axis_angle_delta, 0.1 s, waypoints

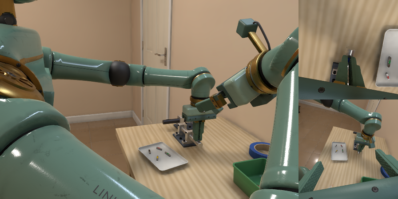R 497 -162 306, 11 88 -46, 92 9 39, 110. L 632 95 60, 0 0 -100, -99 13 0, 5. Camera 155 -549 439, 39 87 -29, 91 -40 0

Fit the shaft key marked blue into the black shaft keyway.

right position: 0.0 0.0 0.0
left position: 0.0 0.0 1.0; rotation: -0.46 -0.68 0.57 0.3; gripper: 0.0
